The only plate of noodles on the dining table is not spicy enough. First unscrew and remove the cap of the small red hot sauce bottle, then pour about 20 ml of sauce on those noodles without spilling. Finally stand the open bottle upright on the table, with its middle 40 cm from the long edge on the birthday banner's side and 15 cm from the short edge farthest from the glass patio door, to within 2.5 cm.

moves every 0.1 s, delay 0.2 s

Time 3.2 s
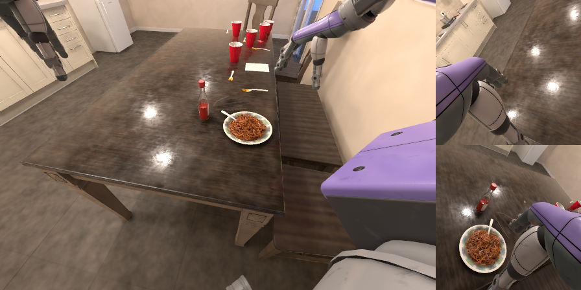C549 R546549349500600500444500583096t515488623i521606624m504606625r487607622e604490270 L420533327500600500556500417096t515512623i521394624m504394625r487393622e402515244

hold
R497502503500502503500t500506501i500494501m500494500r500494500
R493506507501504508500t500511501i500489501m500488500r500488500
R489511511501507512500t500508501i500493501m500488500r500488500
R485513513501509515500t500506500i500495500m500495500r500495500
R484514513501509516500i500499500r500498500
R484514514501509517500t500510501i500494501m500499500
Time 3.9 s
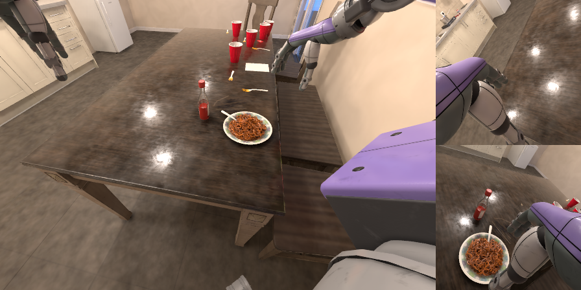C549 R541553353484599502453491588083t515498624i521596626m504595625r488595622e604492273 L420533327500600500556500417096t515512623i521394624m504394625r487393622e402515244

R484515514501510517500t500501500i500498500
R484515515502511517500t500508501i500496500m500497500
R485514513502509515500t500497499i500501499m500499500
R485512510501507514500e456461524
R486510509501506513500
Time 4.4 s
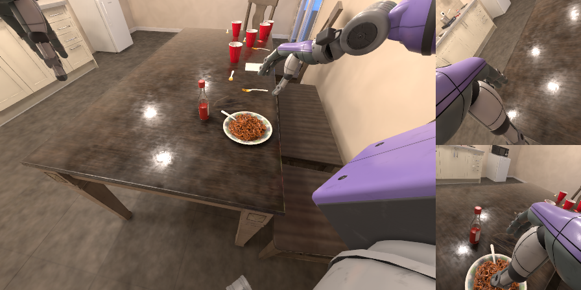C549 R532561361456590509474478594072t515505625i521591626m504593625r488594622e597488281 L420533327500600500556500417096t515512623i521394624m504394625r487393622e402515244

R487512512501508513500t500498500
R486514513501509515500
R484516514502510517500
R483515514502510517500
R483515513501510516500
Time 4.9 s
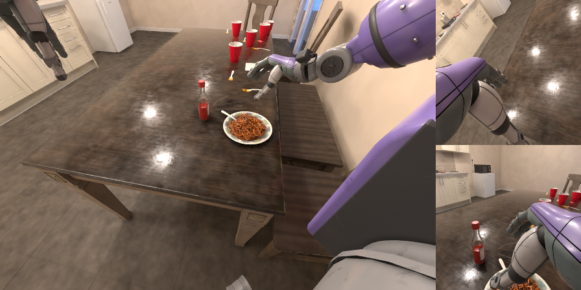C549 R523567368436575518495472596077t515501624i521593625m504593625r488594622e584485295 L420533327500600500556500417096t515512623i521394624m504394625r487393622e402514244

R483516513501510517500
R482516513501510517500
R482516514501510517500
R482516514502510517500e498543520
R483516513502510517500e491538520
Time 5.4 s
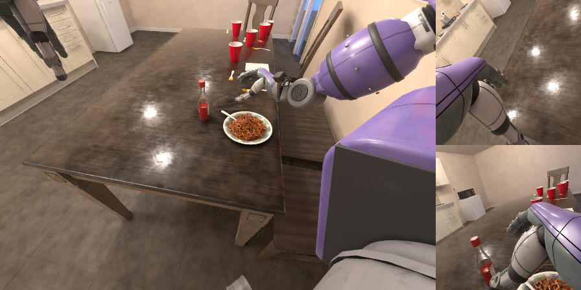C549 R513574375421552532521473594077t515501624i521593625m504593625r488594622e585504306 L420533327500600500556500417096t515512623i521394624m504394625r487393622e402514244

R483516513501510517500e480530522
R482515514501510517500
R480516513501509517500
R481517512501509517500
R483518511501510517500
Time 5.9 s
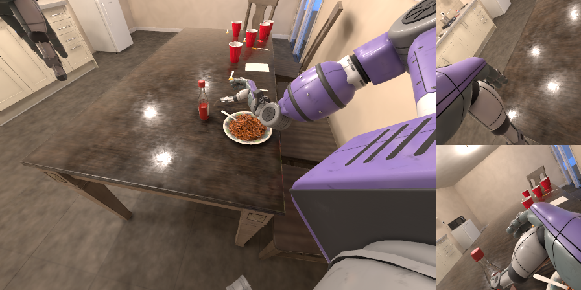C549 R504581383416526548544481588077t515501624i521593625m504593625r488594622e574520318 L420533327500600500556500417096t515512623i521394624m504394625r487393622e402514244

R484518510501510516500
R486516509501509515500
R488515508501508514500
R491512506501506511500
R493509504500505508500
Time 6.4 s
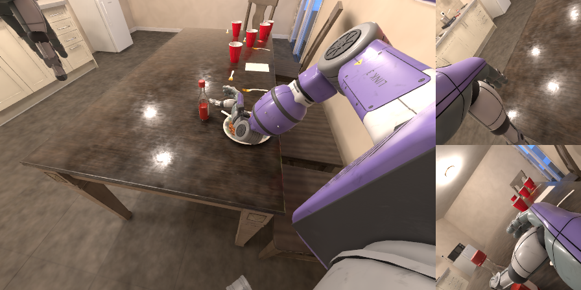C549 R496589389422501562562495578077t515501624i521593625m504593625r488594622e557534324 L420533327500600500556500417096t515512623i521394624m504394625r487393622e402514244

R496505502500503504500
R499502501
hold
hold
R511491495
R523481489
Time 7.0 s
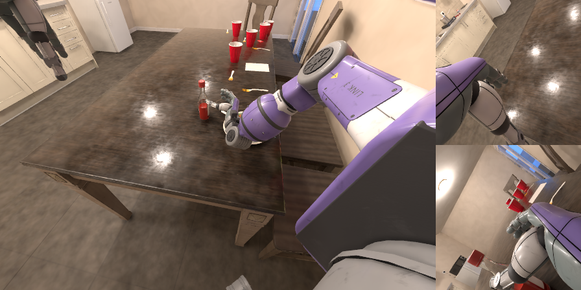C549 R494592391425495566566500575077t515501624i521593625m504593625r488594622e552539325 L420533327500600500556500417096t515512623i521394624m504394625r487393622e402514244

R533475485
R536473484
R538471484
R538470483e553483474
R537471483e556492466
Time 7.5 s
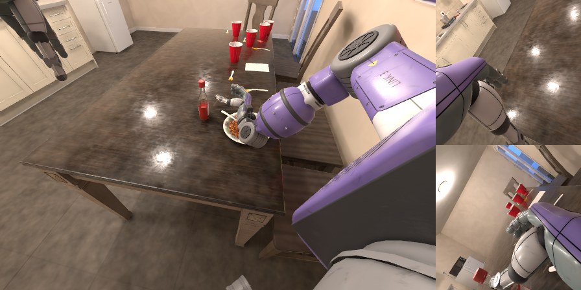C549 R508581384425495566566500575077t515501624i521593625m504593625r488594622e573529319 L420533327500600500556500417096t515512623i521394624m504394625r487393622e402515244

R536472484
R530477486
R523483488
R513490493
R505496498
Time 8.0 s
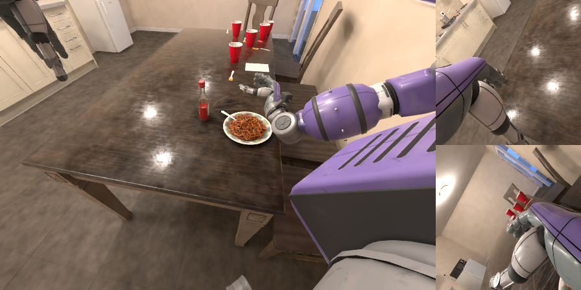C549 R526567376425495566566500575077t515501624i521593625m504593625r488594622e601534297 L420533327500600500556500417096t515512623i521394624m504394625r487393622e402515244

hold
hold
hold
R502500501
R505501503500501500500
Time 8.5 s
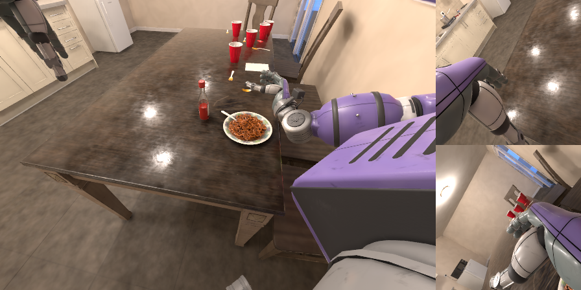C549 R528565375425495566566500575077t515501624i521593625m504593625r488594622e603536294 L420533327500600500556500417096t515512623i521394624m504394625r487393622e402515244

R510501505501503500500e502505496
R516503506501505499500e503509493
R521504508502506499500e505512490
R523506509502506499500e504514490
R524511510501507499500e503518490
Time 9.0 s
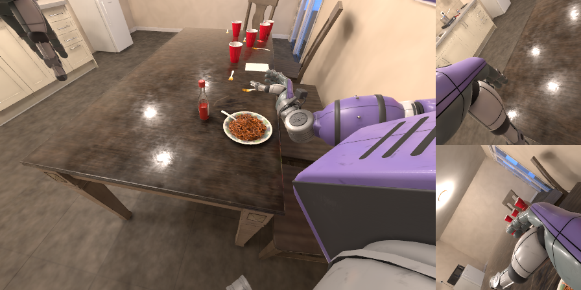C549 R535566378429494570570498571077t515501624i521593625m504593625r488594622e605540291 L420533327500600500556500417096t515512623i521394624m504394625r487393622e402515244

R523515510500507500500e502523489
R520519510499507500500e499528490
R513522509499506501500e495531492
R505526509499505501500e491534494
R496529509498504501500
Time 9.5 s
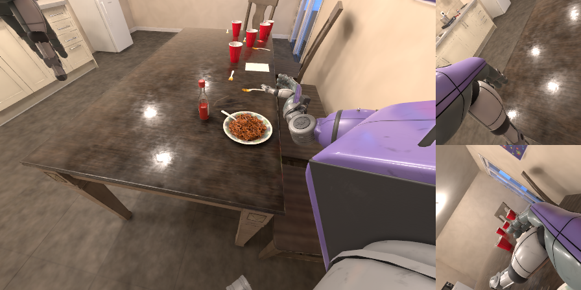C549 R546574384438494578578497562077t515501624i521593625m504593625r488594622e605552285 L420533327500600500556500417096t515512623i521394624m504394625r487393622e402514244

R485530508497502501500
R474528508497499502500e478532505
R463526508497497502500e474530510
R456521508498496501500e471526512
R449516507499494500500e469523514
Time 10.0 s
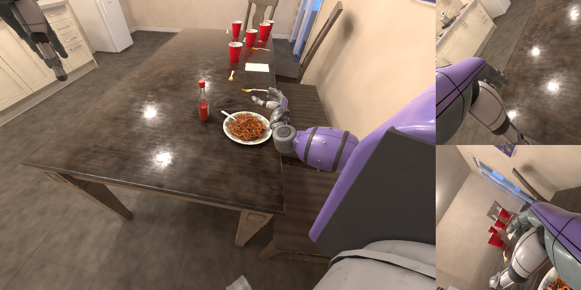C549 R536589388439496579579502561077t515501624i521593625m504593625r488594622e594571287 L420533327500600500556500417096t515512623i521394624m504394625r487393622e402515244

R446510506500493500500e469518515
R446506505500493500500e470514515
R448501503501492500500e472510515
R454498502501493499500e476506513
R463497501501494499500e480504510
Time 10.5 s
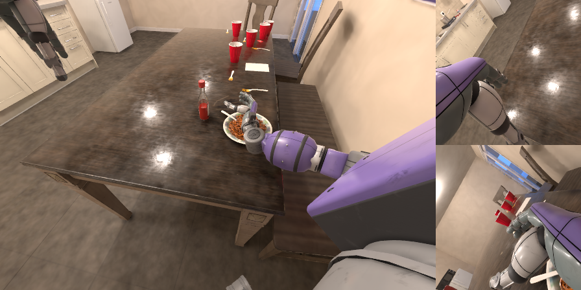C549 R507594391430495571571502570077t515501624i521593625m504593625r488594622e577580295 L420533327500600500556500417096t515512623i521394624m504394625r487393622e402515244

R471496500501495499500e484502508
R480497499501497499500e490501506
R490498500
hold
hold
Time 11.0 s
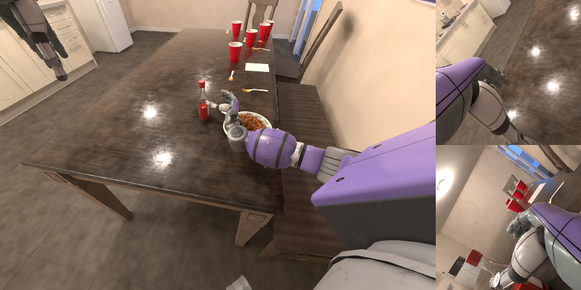C549 R493593391425495566566500575077t515501624i521593625m504593625r488594622e570582298 L420533327500600500556500417096t515512623i521394624m504394625r487393622e402515244

hold
hold
R493506506500499500500
R485513512
R478518519
R473519523
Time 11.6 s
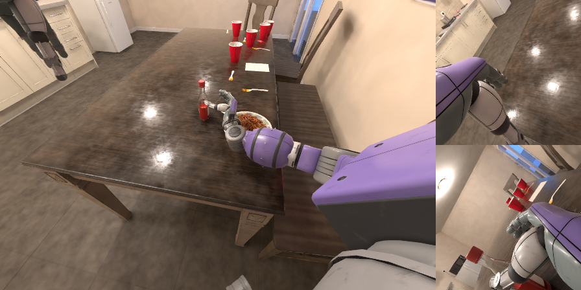C549 R490595393424495565565500576077t515501624i521593625m504593625r488594622e565583299 L420533327500600500556500417096t515512623i521394624m504394625r487393622e402514244

R469517526
R469512527
R472508524499500500500
R477506519
R484504514
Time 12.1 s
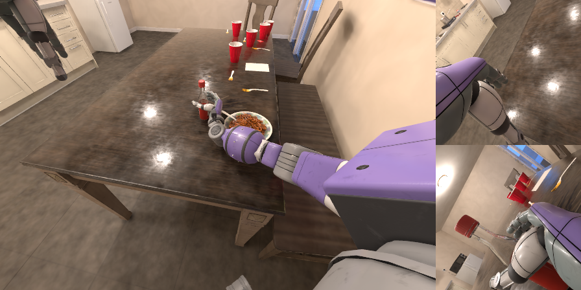C549 R475602406424494565565500576077t515501624i521593625m504593625r488594622e540584305 L420533327500600500556500417096t515512623i521394624m504394625r487393622e402514244

R489502510
hold
R498501502
hold
hold
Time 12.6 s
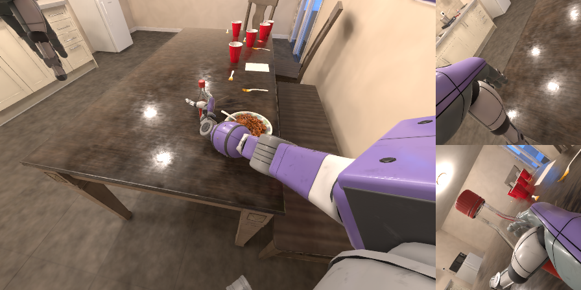C549 R470604411424495565565500576077t515501624i521593625m504593625r488594622e530580307 L420533327500600500556500417096t515512623i521394624m504394625r487393622e402514244

R500500500i500492500m500492500r500493500
Ri500482500m500485500r500482500
Ri503492503m498491504r497487502
Ri502481498m500482496r498482498
Ri501481497m501482495r500482496
Ri500481497m502482495r501482496
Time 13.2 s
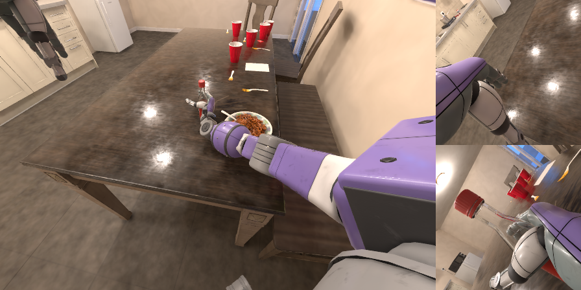C549 R470604411424495565565500576066t515501624i522581627m503582627r486580623e530580307 L420533327500600500556500417096t515512623i521394624m504394625r487393622e402514244

Ri499482494m501484493r502483494
Ri498483493m500484492r502484493
Ri498483492m500485491r502485492
Ri498485491m500486490r502486491
Ri498486490m501487489r502487490
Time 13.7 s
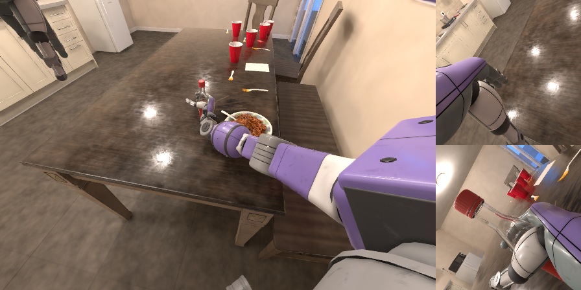C549 R470604411424495565565500576035t515501624i521550618m505553616r488552614e530580307 L420533327500600500556500417096t515512623i521394624m504394625r487393622e402514244

Ri498489491m500488488r502488489
Ri498490490m500489487r502489488
Ri498491490m500491487r501490487
Ri498493490m500492486r501491487
Ri499496493m500495488r501492486 Li501500500r500513502
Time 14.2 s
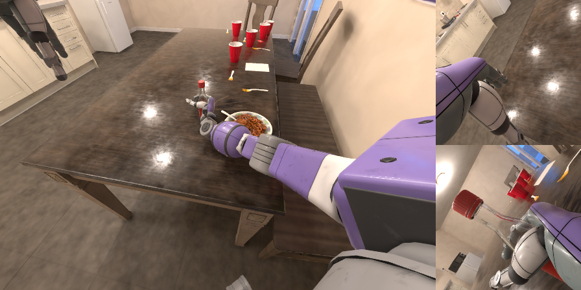C549 R470604411424495565565500576017t515500624i519531605m505534598r491532597e530580307 L420533327500600500556500417096t515512623i521394624m504394625r487393622e402514244

Rt500502500i500499497m501497489r501494486 Li502500500m501500500r500540494
Ri501500500m501496488r501494486 Lm502500500r502562468
Rt497504501i501501502m501495486r501495486 Li502500500r503552450
Rm501495486r501495486 Lr503526453
Rt495503501m501496486r501495486
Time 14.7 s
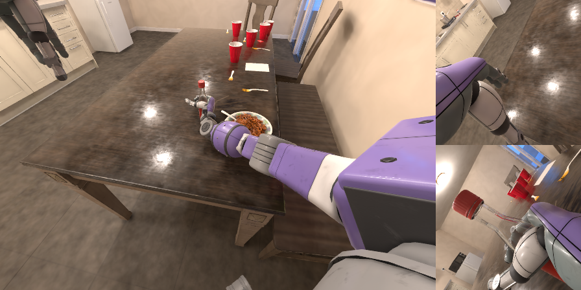C549 R470604411424495565565500576014t517498624i518528598m506528588r492525585e530580307 L420533327500600500556500417096t515512623i523394624m505394625r488447605e402514244

Rt496503500m501497487 Lr500500490
Rt496504500r501496486 Lt500499500i500503501m500501500r500500496
R500495500 L503501499500499499500t500494501i500510501m500507500
R500486500 L507502496501498498500t500489501i500515501m500512500
R500474498m500498490r501496489e521500502 L512504494502496498500t500485501i500512500m500512500
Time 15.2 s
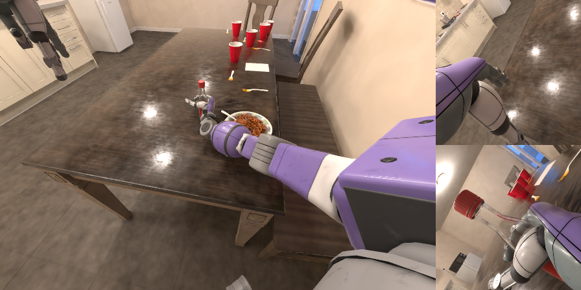C549 R470603411424495565565500576014t515498624i519529600m506525584r492525583e530580307 L420533327500600500556500417096t515512623i524396625m506394625r490460567e402515244

R500465494500498500500t497504501e527499502 L515505492502495497500t500487500i500510499m500512500
R498464483501495498500e535501499 L517506491501495496500t500488500i500511500m500512500
R497470469502491497500t497503500 L517506491501495496500t500487500i500512500m500512500
R495481457502487496500 L517506491502494496500t500493500i500506500m500511500
R494489451502485496500 L517505491502494495500t500495500i500504500m500505500
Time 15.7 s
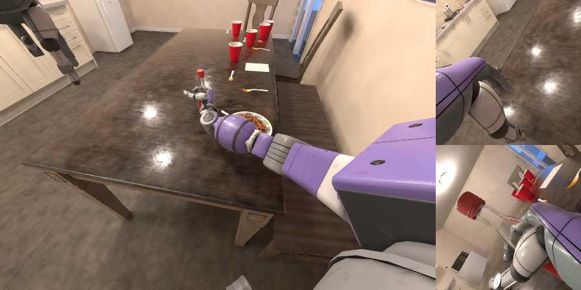C549 R469589406421496562562499579013t515499624i519529600m506525583r492525581e546582306 L427535323506600503562499422062t515492624i524417625m506413625r490460566e401517244

R494496449502485496500 L516505491501495495500t500497500m500504500e499499499
R494498449503485496500 L517506491501495496500t500495500i500504500e499494499
R494497451503485496500 L516505492501494496500t500501500i500501500m500501500e500494499
R493498449502484495500e517495497 L517506491501494495500t500497500i500502500m500502500e501495499
R493497450502485495500e526490497 L517505492501495496500t500501500i500499500m501500500e501492498
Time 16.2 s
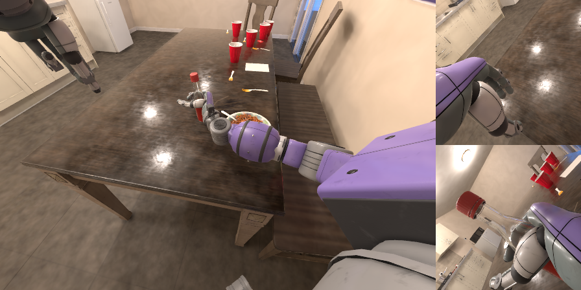C549 R466585379408500540539492592011t515500624i519529600m506524582r492524580e565581301 L437539319513599507570496429045t515484624i524424625m506422625r490460566e401517244

R493498449502484495500 L517506491501495496500t500499500e501493499
R494496450502484496500 L517505491501495495500e502493500
R493497450502485496500 L517505491501495495500e501493499
R493498450502485496500 L516506491501495495500e503494501
R493497450502485495500 L517506492501494495500e503499503
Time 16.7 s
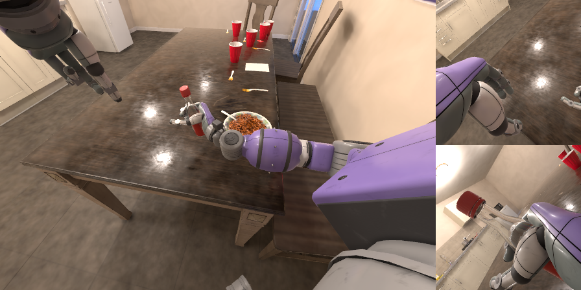C549 R462584351401507514513486598011t515500624i519529600m506524581r492524580e577576299 L446541314520597511576492436045t515484624i524423625m507422625r490460566e401513244

R493497451502485495500 L517506492500495495500e504496503
R492496450503484496500 L517506491500495495500e504491501
R493498455502486496500 L514505492500495496500e503493501
R494498461501488496500 L513504493500496497500e502498502
R496498473501491497500 L510503495500497497500
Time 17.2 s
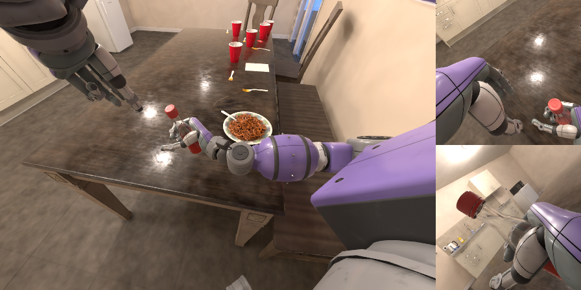C549 R458583323402515487485482597011t515500624i519529600m506524581r492524580e582571299 L455544310527595515581486444046t515484624i524423625m507422625r490460566e403510245

R497499481501494498500 L507503497500498498500
R498499489501496499500
L501500499
hold
L500500500
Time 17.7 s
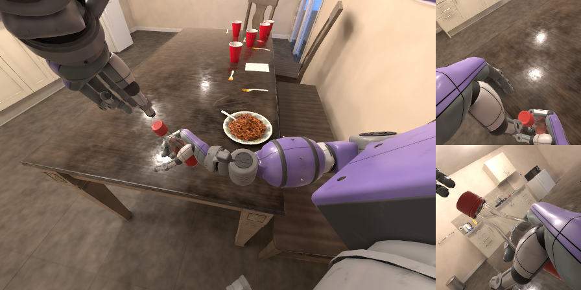C549 R457582311405518476473482594011t515500624i519529600m506524581r492524580e582570300 L459545308530594516583483447046t515484624i524423625m507422625r490460566e404510246

hold
L503505500501500500500
L506511499502499501500
L509517499502499501500
L510522499502499501500
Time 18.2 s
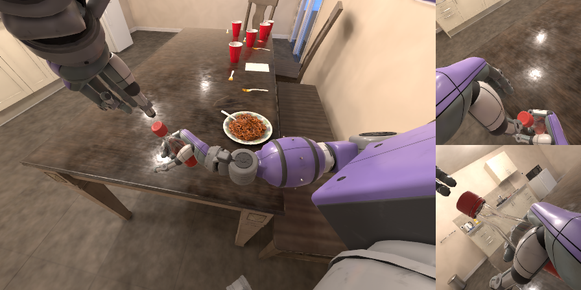C549 R457582311405518476472482594011t515500624i519529600m506524581r492524580e582570300 L460547308530594517583484447046t515484624i524423625m507422625r490460566e404511246

L509523501502499501500
L507520502
L505515502
L504511502
L502507501
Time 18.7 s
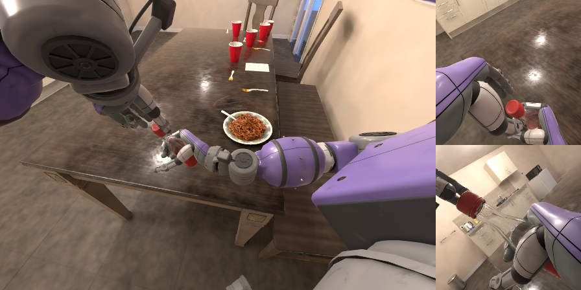C549 R457582311405518476473482594011t515500624i519529600m506524581r492524580e582570300 L464557308528594520584487448046t515484624i524423625m507422625r490460566e406516250

R500499500500500499500
L500500500
hold
Lt500499500i500501500m500501500
R501500500 Lt500495500i500505500m500505500
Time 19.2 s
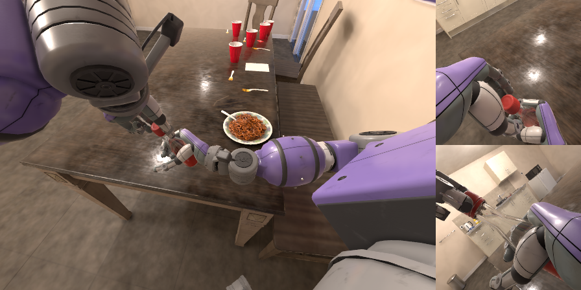C549 R457582311405519476472482594011t515500624i519529600m506524581r492524580e582570300 L465560309528594520584487448046t515484624i524423625m507422625r490460566e407517250

hold
Lt500495500i500505500m500505500
Lt500496500i500505500m500505500
Lt500496500i500505500m500505500
Lt500496500i500505500m500505500
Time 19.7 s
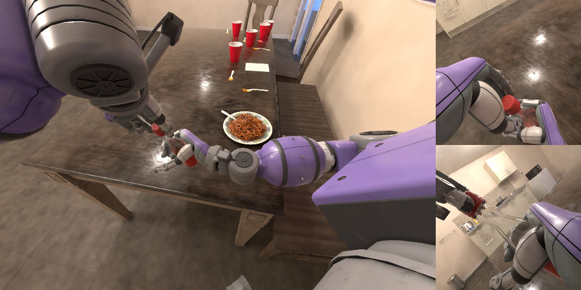C549 R457582311405519476472482594011t515500624i519529600m506524581r492524580e582570300 L465560309528594520584487448035t515479624i524428625m507428625r490460566e407517250

Lt500496500i500505500m500505500
Lt500496500i500505500m500505500
R500500500 Lt500496500i500499500m500505500
Lt500495500i500499500m500501500
Lt500489497i499507498m499505498
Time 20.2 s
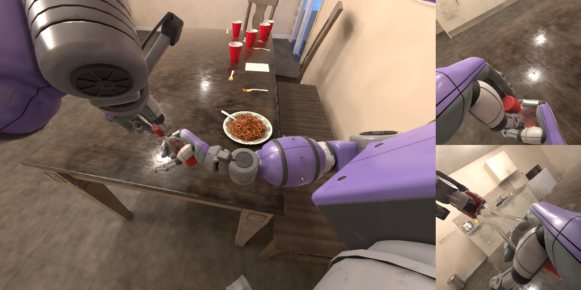C549 R457582311405519476472482594011t514500624i519529600m506524581r492524580e582570300 L465560309528594521584487448023t515473625i524434626m507435626r490460566e407517250

Lt502475491i498516496m499513494r500500497
Lt503469487i497519494m499518492
Lr500500497
Lt503469486i497519493m499517492r500500497
Lt503468486m499517492r500500497
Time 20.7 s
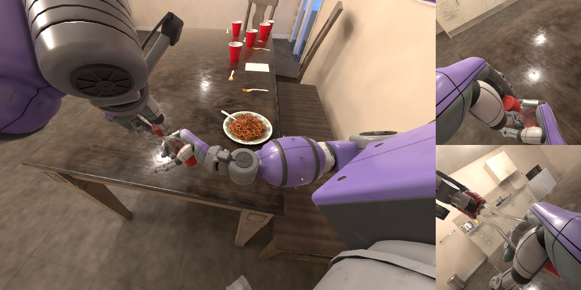C549 R457582311405519476473482594011t514500624i519529600m506524581r492524580e582570300 L465560309528594521584487448019t516470624i524435626m506437625r490460563e407517250

Lt503467486i497520493m499518492r500500497
Lt503467485r500500497
Lt503465484i497521492m499519491
L500500500498494499500t503464483r500499497e505495504
L500500500496485497500e512484506
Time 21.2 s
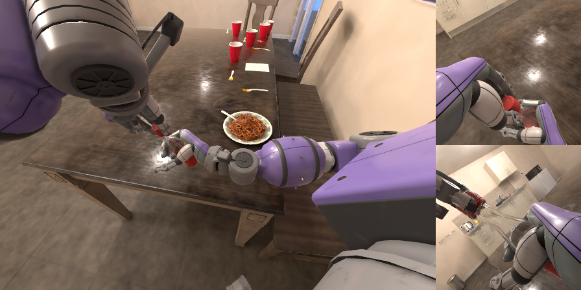C549 R457582311405519476473482594011t514500624i519529600m506524581r492524580e582570300 L465560309528594521584487448018t516470624i523435626m506437625r490460559e407517250

L501500500494479495500t505463482i497522492m501519491e514477506
L501500499493477495500m501520490r500499499e515478506
L500500499493478495500t509459479i496522491m500523488
L500500499493478495500t511459478r499498499e514487506
L500500500495484497500t513459478e511486503
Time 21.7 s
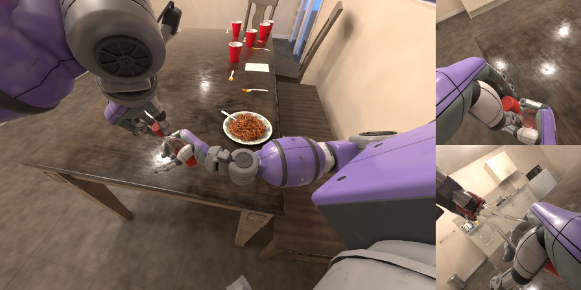C549 R457582311405519476472482594012t514500624i519529600m506524581r492524580e582570300 L465560309527594521595477477017t510469624i526438625m508436626r490458556e413509254

hold
hold
Lt517461479i493521490m501524487
hold
L500500499498493498500
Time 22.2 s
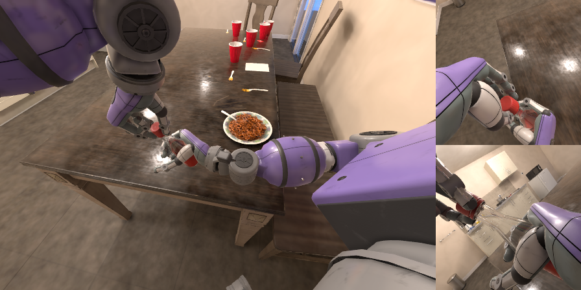C549 R457582311405519476472482594012t514499624i519529600m506524581r492523580e582570300 L465560309527594521596473496014t507467623i527439625m504436625r489457556e416505255

L500500499495484496500t520460478e508491502
L501500499493479494500e514482502
L501500499493478494500e514484502
L501500498494484496500t524459478i499521491
L501500498497491498500
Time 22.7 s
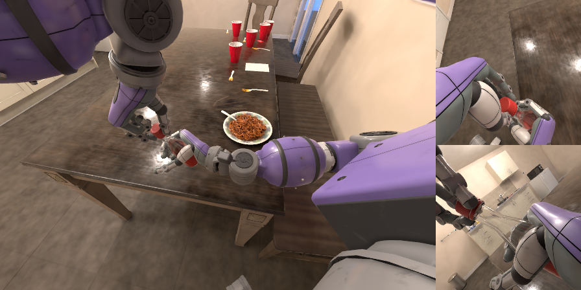C549 R457582311405519475471481594012t514499624i519529600m506523581r492523579e582570300 L465560309527594521593469518015t504468622i522439625m501436625r489457556e421501255

hold
L500500499499499499500t520460478i493525489m504520490
Li491527487m503518490
hold
L500500500t506464482i498528490m503510494
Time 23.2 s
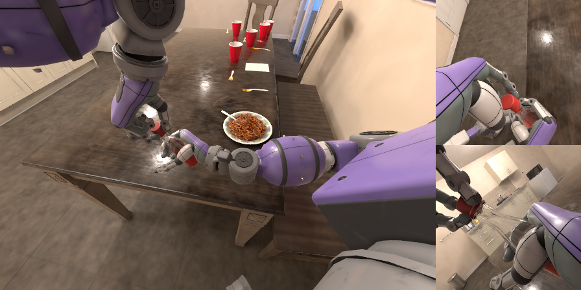C549 R457582311405519475472482594011t514499624i519529600m506523580r492523579e582570300 L465560309527594521590467529013t514467623i524434626m500443623r489457556e422500256

Rr501498491 Lt492485495i500514496m498499500
Rr501498490 Lt488504502i501500501m496492504
Rr501498489 Lt489505502i503499501m497490505
Lt490504501i501499500m497492503
Ri500498498 Lt494502500i501499499m497494502
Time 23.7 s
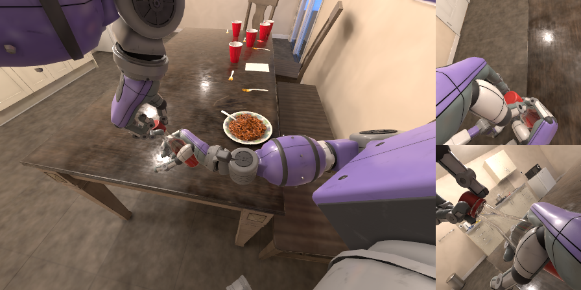C549 R457582311405520476472482594011t514500624i519530601m506523580r492522578e582569300 L465559309527594520590467530012t528467623i520430627m504450620r489457556e422500256

Lt495504500i502498499m498492501r500501502
Lt494511500i503493499m500485502r500501505
Lt493517500i502490499m502482502
Lt495512500i501494499m503485502r501501505
Lt498505500i501499500m504492501r501501505
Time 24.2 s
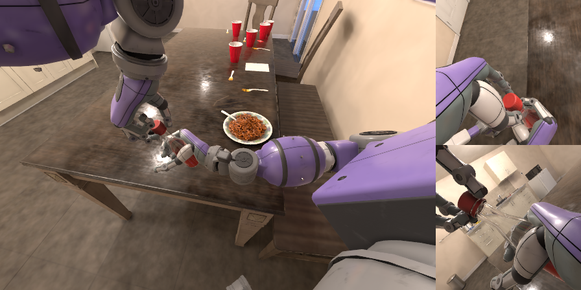C549 R457582311405519476473482594011t513500624i519529600m506523580r492522577e582570300 L465560309528594520590467530030t518476624i523426626m501435624r489458559e422500256

Lr500501505
Lm503499500r500501504
hold
Lm501499500
hold
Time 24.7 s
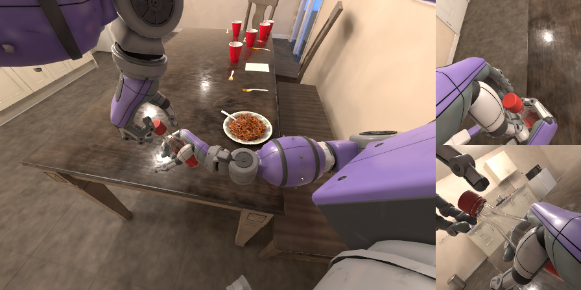C549 R457582311405519476472482594011t513500624i519529600m506523580r492522577e582570300 L465560309528594520590467530046t515484624i524422626m506423625r490460566e422500256

hold
L498493498505515503500
L496486497510532507500
L494481495513543510500e478485476
L494481495515550511500e472488470
L495482496515553511500e465496465
